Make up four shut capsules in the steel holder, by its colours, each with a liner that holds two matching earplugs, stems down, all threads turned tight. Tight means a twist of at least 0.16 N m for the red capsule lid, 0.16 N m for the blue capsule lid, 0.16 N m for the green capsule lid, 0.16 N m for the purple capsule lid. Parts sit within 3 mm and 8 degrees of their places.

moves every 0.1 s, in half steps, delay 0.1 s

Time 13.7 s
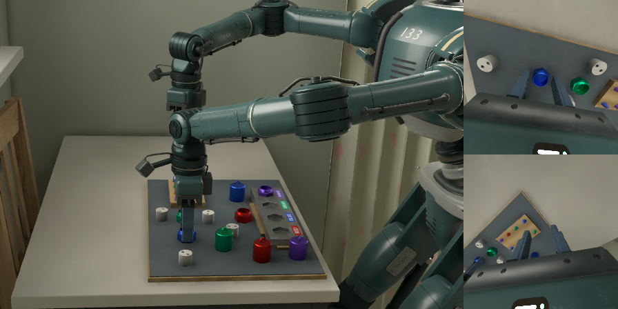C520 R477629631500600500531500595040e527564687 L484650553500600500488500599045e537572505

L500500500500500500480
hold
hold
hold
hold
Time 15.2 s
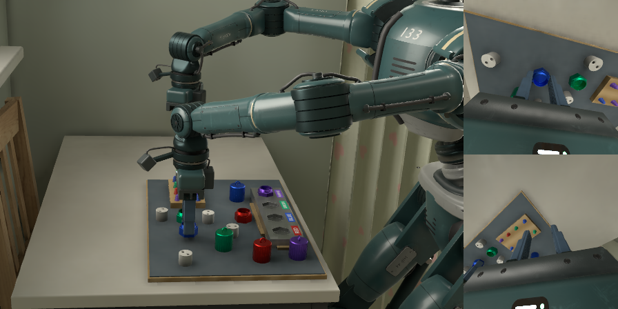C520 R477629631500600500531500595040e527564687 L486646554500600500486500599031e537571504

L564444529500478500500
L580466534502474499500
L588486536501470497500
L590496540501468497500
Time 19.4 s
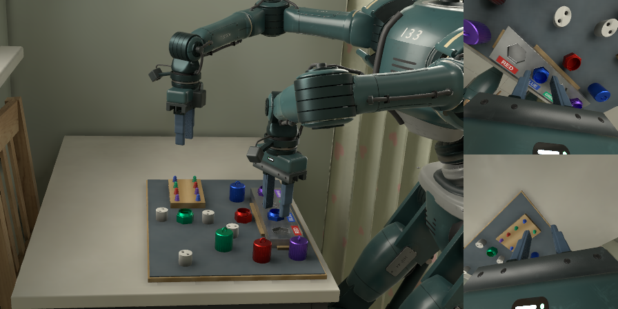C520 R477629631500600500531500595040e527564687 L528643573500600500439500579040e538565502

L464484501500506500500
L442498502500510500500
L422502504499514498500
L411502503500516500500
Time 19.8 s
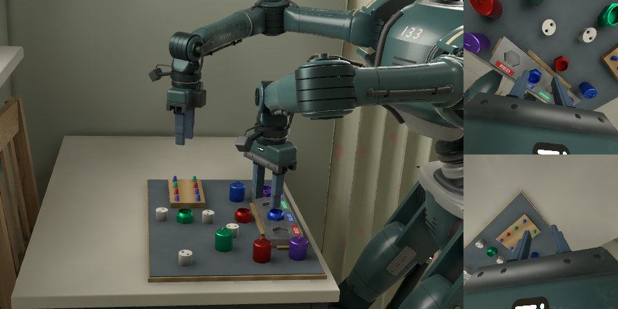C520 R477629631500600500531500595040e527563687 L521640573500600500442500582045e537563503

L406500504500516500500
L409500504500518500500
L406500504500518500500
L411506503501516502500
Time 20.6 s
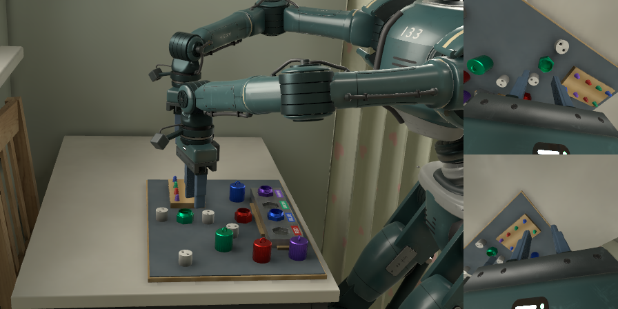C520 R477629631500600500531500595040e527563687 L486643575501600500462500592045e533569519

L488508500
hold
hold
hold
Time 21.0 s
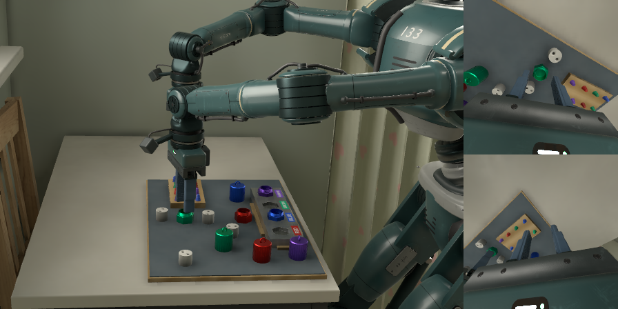C520 R477629631500600500531500595040e527563687 L482645575500600500464500593045e532571522

hold
L500504500
L500510500500498500500
L500520500
L500526500
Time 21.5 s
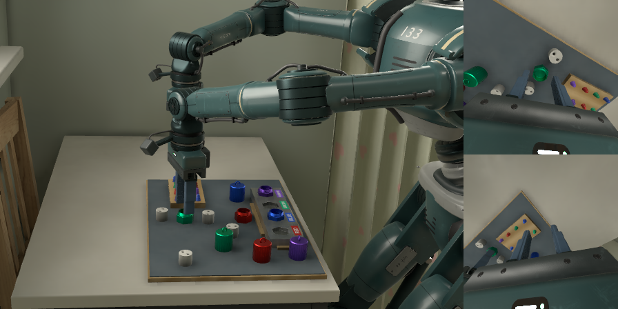C520 R477629631500600500531500595040e527563687 L482646575500600500463500593045e532571522

L500524500
L500516500
hold
hold
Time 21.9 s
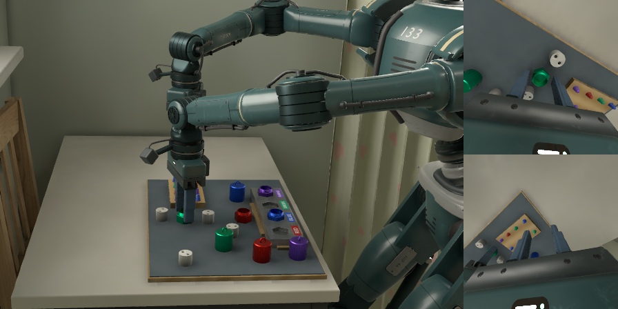C520 R477629631500600500531500595040e527563687 L482650575500600500463500593045e532574523

L500500500500498500479
hold
hold
hold
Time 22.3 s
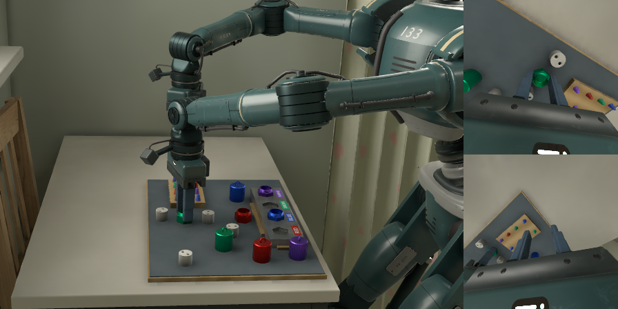C520 R477629631500600500531500595040e527563687 L482650574500600500463500593032e532574523

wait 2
L500486500500500500490
L503468501
L511450503
L524446507500496500500
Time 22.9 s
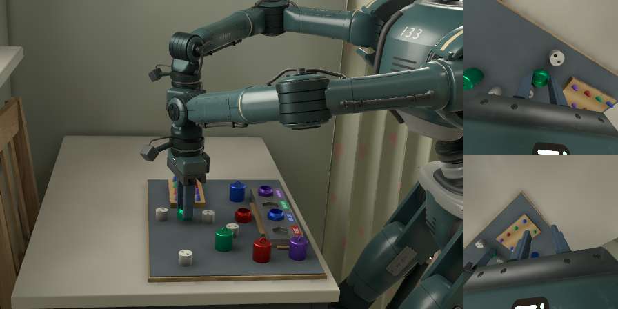C520 R477629631500600500531500595040e527563687 L482647575500600500462500593031e532572522

L550460516500492500500
L574480523499488498500
L591494528499484498500e503478480
L596498529499482498500e505480484
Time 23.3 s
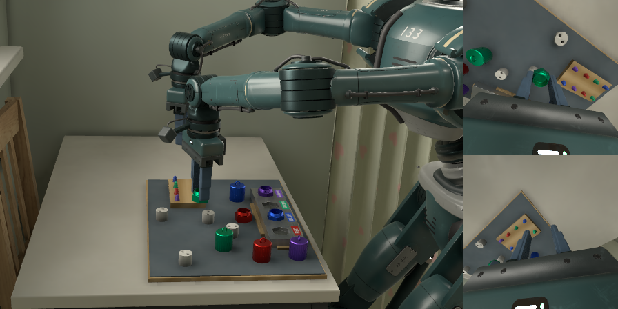C520 R477629631500600500531500595040e527564687 L494639578500600500457500590031e533566516

L600500529500482500500
L599502530502484499500
L595512528501484497500
L585518526501486497500
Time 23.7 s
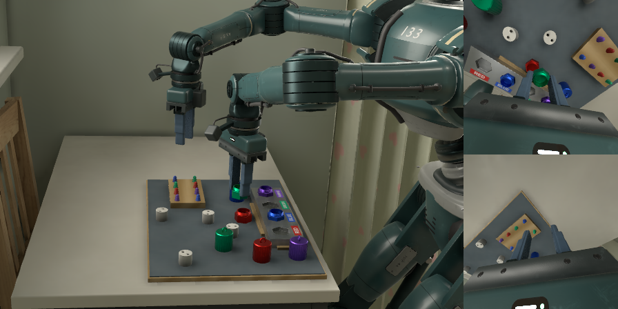C520 R477629631500600500531500595040e527563687 L515640585499600500446499584031e533564515

L563520520500490500500
L539516513500494500500
L517510507
hold
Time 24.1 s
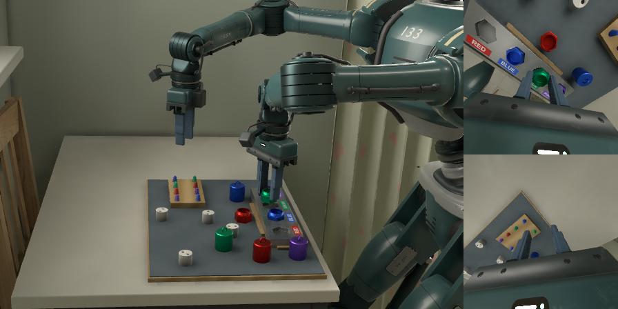C520 R477629631500600500531500595040e527563687 L526643588499600500440500580031e533566517

hold
L500500500500498500500
hold
hold
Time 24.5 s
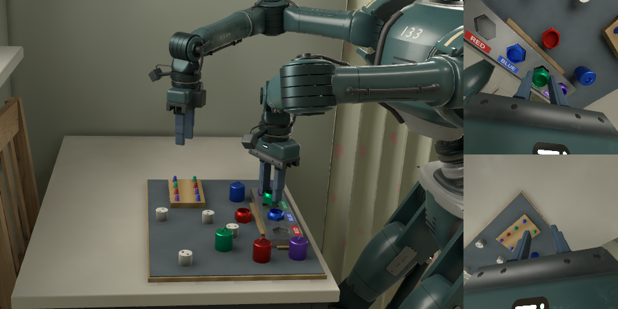C520 R477629631500600500531500595040e527563687 L526644588500600500440500580031e533566517

hold
L500502500
L499506498500498500500
L499508498
L499508498
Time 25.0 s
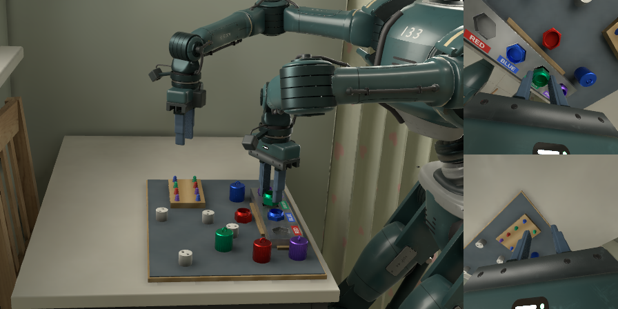C520 R477629631500600500531500595040e527563687 L526645588500600500439500579031e533567517

L500508500
L500508500
L500508500
L500510500
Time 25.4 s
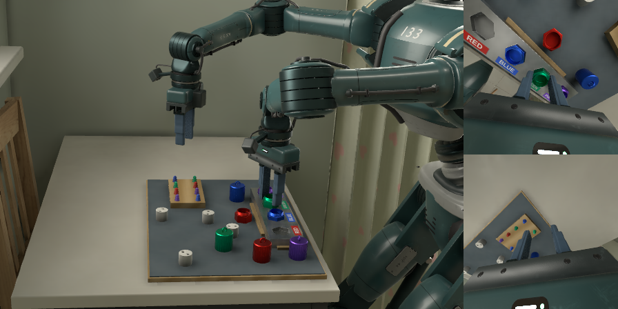C520 R477629631500600500531500595040e527563687 L526646588500600500439500579031e533567517

L500510500
L500506500
hold
hold
L500502500500500500510
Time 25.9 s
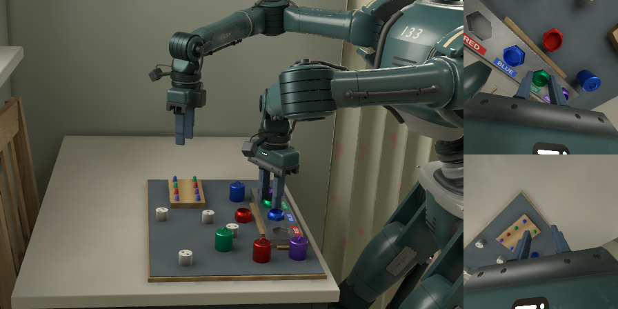C520 R477629631500600500531500595040e527563687 L526648588500600500439500579031e533568518

L500502500500500500509
hold
hold
L501492502
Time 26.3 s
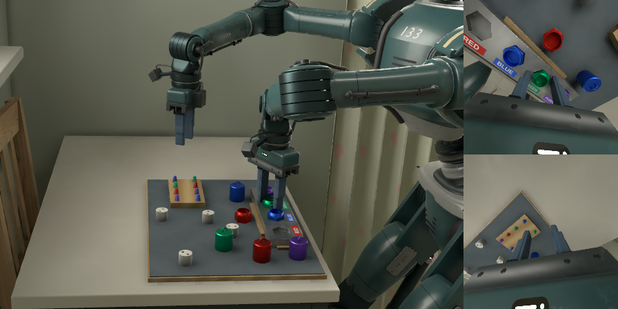C520 R477629631500600500531500595040e527563687 L526648588500600500439500579040e533569518

L500478500
L496460497500506500500
L489446492500518500500
L476454486500540500505
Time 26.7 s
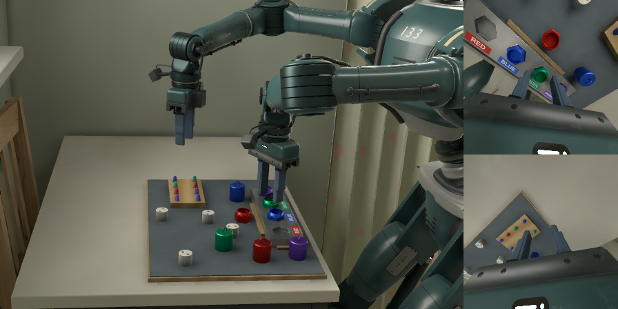C520 R477629631500600500531500595040e527563687 L525641587500600500443500582040e533564516

L461478476500568500500
L450508468500586500500
L449532464500592500500
L456538469500580500500
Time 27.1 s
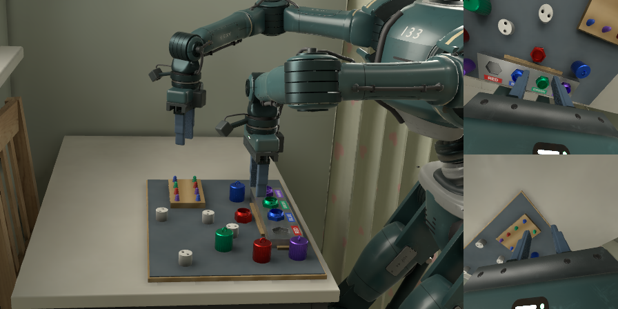C520 R477629631500600500531500595040e527563687 L518639583500600500487500599045e534563513

L471532480500558500500
L483518489500532500500
L493508495498514501500
hold
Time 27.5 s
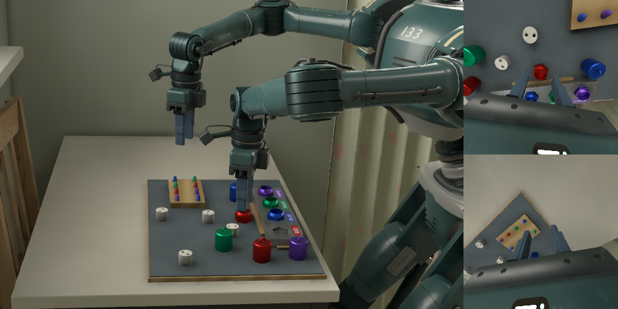C520 R477629631500600500531500595040e527563687 L512645579501600500523500597045e534567511

hold
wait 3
L501504502
L501510502500498500500
L500520500
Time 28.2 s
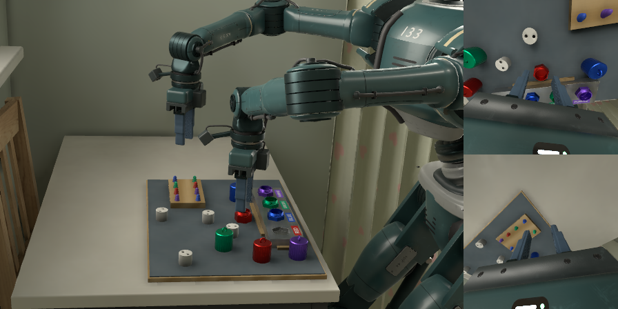C520 R477629631500600500531500595040e527563687 L512645579500600500524500597045e534567512

L500526500
L501522502501498502500
L499514503
L500508500
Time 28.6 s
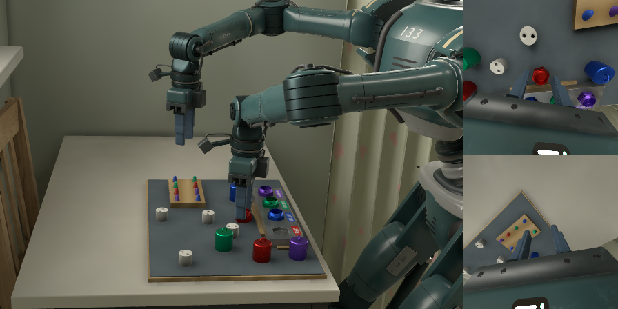C520 R477629631500600500531500595040e527563687 L512650579499600500522500598045e534570512

hold
hold
L500498500500500500479
hold
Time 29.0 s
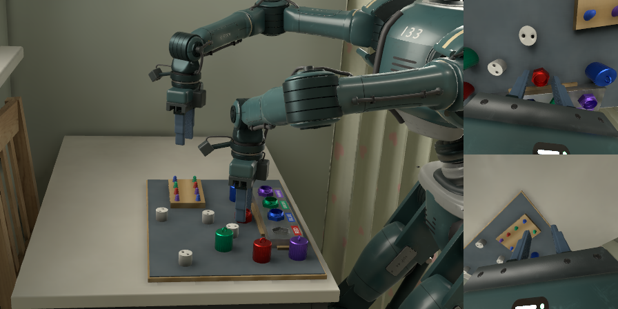C520 R477629631500600500531500595040e527563687 L512651579499600500522500598045e534570512

L500500500
hold
hold
hold
L500486500499500498490
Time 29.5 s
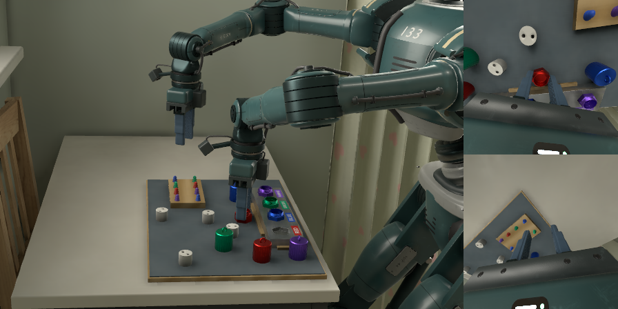C520 R477629631500600500531500595040e527563687 L512650579499600500522500598031e534570512

L503468496
L509444488500502500500
Re498500501 L519432476501506502500e510452465
L533444461500510500500
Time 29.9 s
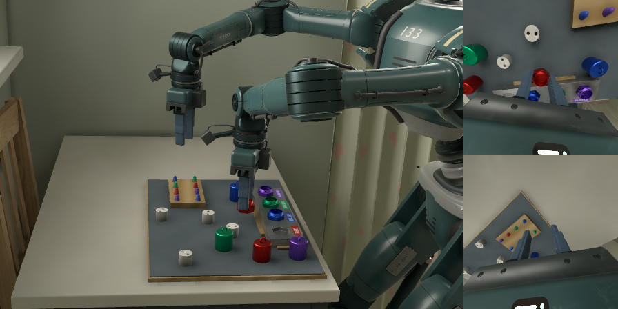C520 R477629631500600500531500595040e527563687 L513642577500600500523500597031e535566510

L543468449499512498500
L551490440501514497500
L550504438502514499500
L547522445500514500500
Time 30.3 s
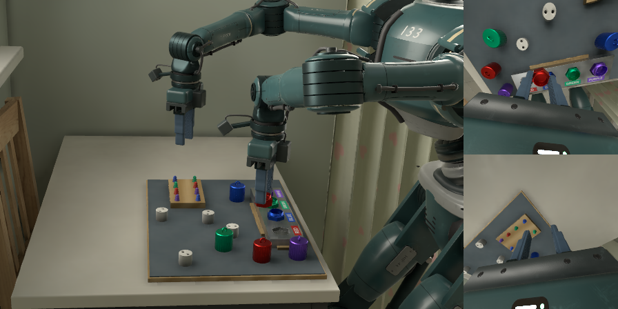C520 R477629631500600500531500595040e527563687 L524637565500600501533499594031e541560495

L539534456499512498500
L528532468499508498500
L515524482
hold
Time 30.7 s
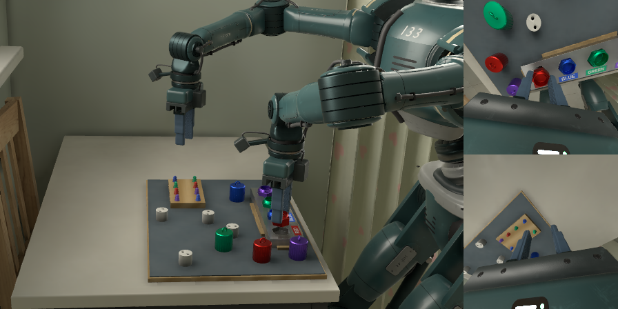C520 R477629631500600500531500595040e527563687 L530643558500600500539500592031e545563489

L502504499
L500500500
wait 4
L500502500
L500506500
L500510500
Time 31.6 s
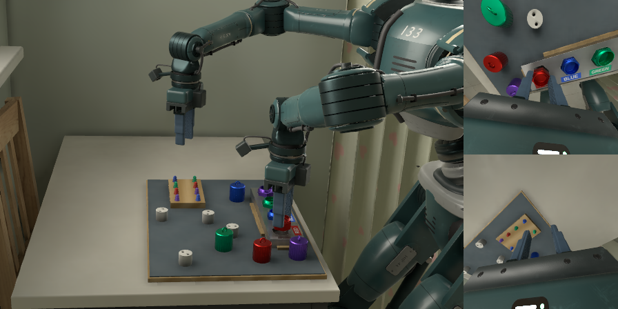C520 R477629631500600500531500595040e527563687 L530644558500600500539500592031e545563489

L498510501
L500508500
L500506500
L500508500
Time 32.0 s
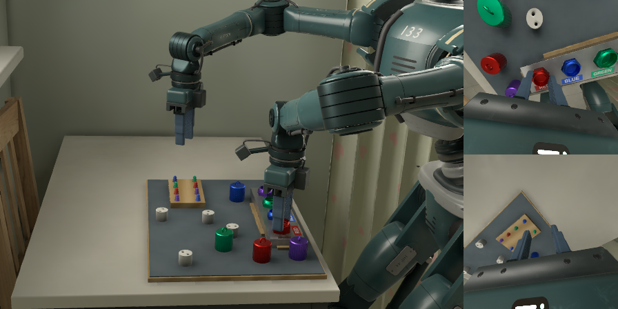C520 R477629631500600500531500595040e527563687 L530646558500600500539500592031e545564489

L500510500
L500512500
hold
hold
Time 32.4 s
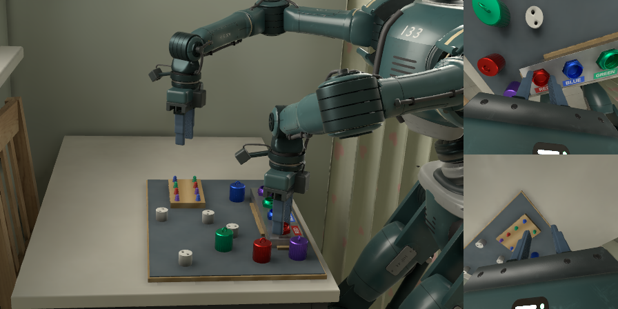C520 R477629631500600500531500595040e527563687 L530647558500600500538500592031e545565489

L500500500
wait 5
L500500500500500500510
L500500500500500500509
hold
hold
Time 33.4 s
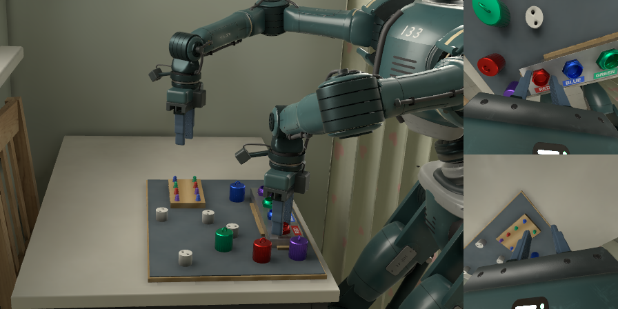C520 R477629631500600500531500595040e527563687 L530647558500600500539500592040e545565489

L500492500
L500478500
L490458494500496500496
L475440484500488500500
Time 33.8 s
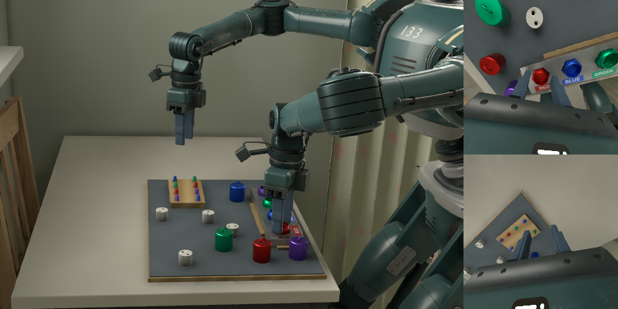C520 R477629631500600500531500595040e527563687 L530645558500600500539500592040e545564489

L451442470500478500500
L430462456500470500500
L413482445500462500500
L406494440498458501500
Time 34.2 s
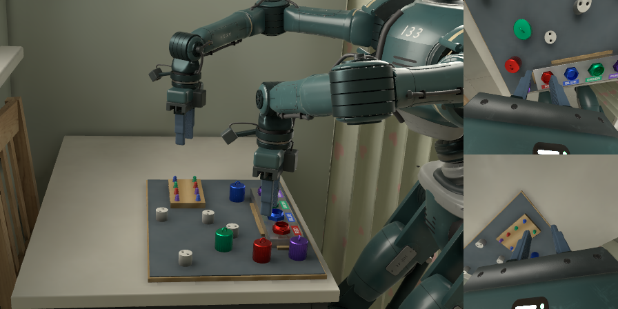C520 R477629631500600500531500595040e527563687 L519634551500600501522499598036e549559484

L403506439497458499500
L403518439500458500500e491512509
L407532444500460500500e486516517
L413544445498462501500
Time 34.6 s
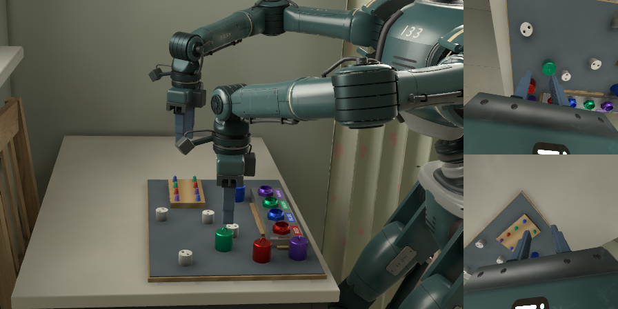C520 R477629631500600500531500595040e527563687 L499636538501600501491500600036e548561486

L430546456498468501500
L451534470499478503500
L475522484499488503500
L490510494
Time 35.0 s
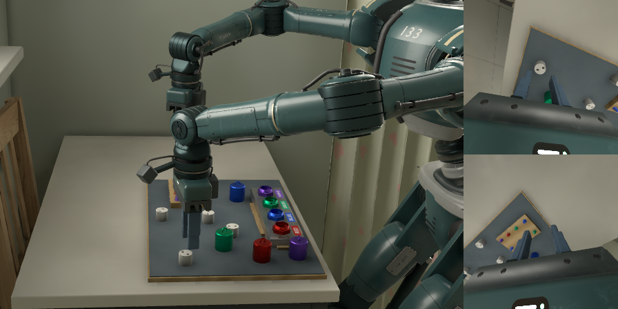C520 R477629631500600500531500595040e527563687 L486644530500600500471500596036e545566490

hold
hold
hold
hold
L500504500
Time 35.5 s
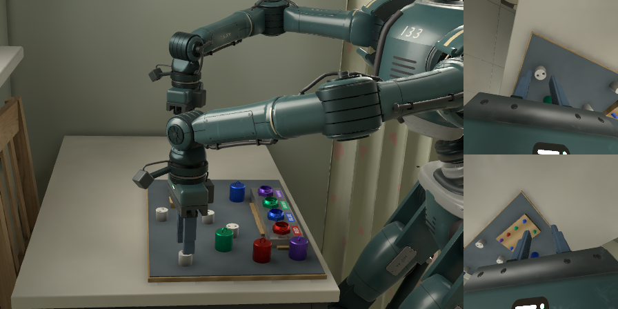C520 R477629631500600500531500595040e527563687 L485645529500600500471500596036e545566490

L500508500
L500514500
L500518500
L500516500
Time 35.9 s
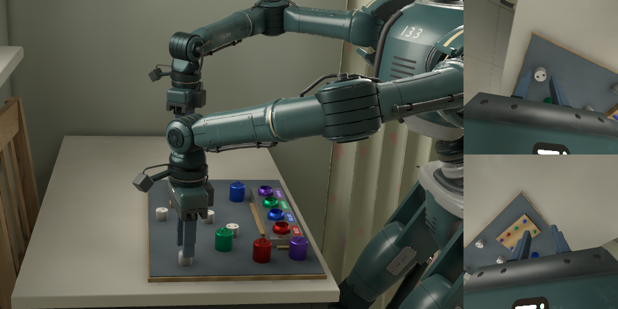C520 R477629631500600500531500595040e527563687 L485647529500600500471500596036e545567490

L500512500
hold
hold
L500500500500500500479
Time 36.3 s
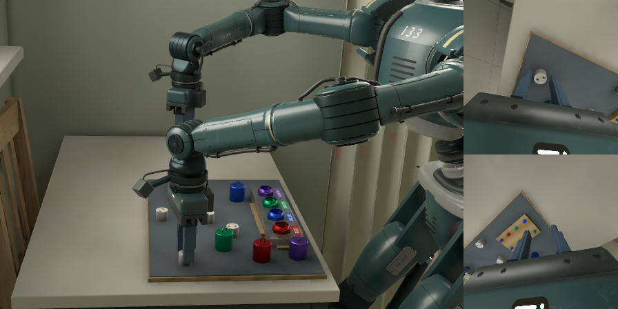C520 R477629631500600500531500595040e527563687 L485649529500600500471500596036e544569491

hold
hold
hold
hold
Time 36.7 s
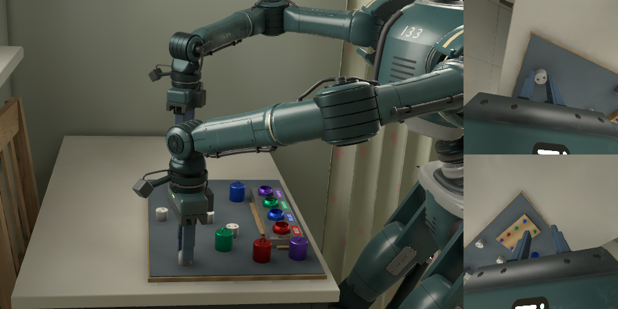C520 R477629631500600500531500595040e527563687 L485649529500600500471500596023e544569491

hold
L502486504502502499490
L507468505502504499500
L524440514500512500500
L545426528500520500500
L566434541500530500500
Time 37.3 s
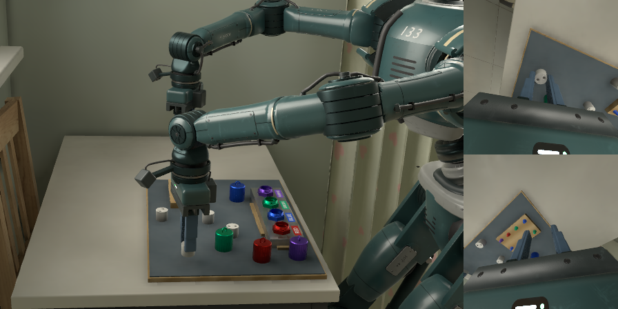C520 R477629631500600500531500595040e527563687 L489640532500600500477500597023e547563487

L582454551500538500500
L590478556499542498500e513474486
L591492557501542497500
L592502559501542497500
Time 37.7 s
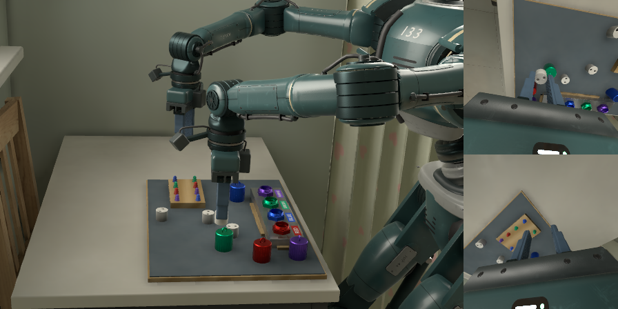C520 R477629631500600500531500595040e527564687 L503632540499600500499500600023e549558484

L591506557502542499500
L586518553500540500500
L579528548500536500500
L559528536502528499500
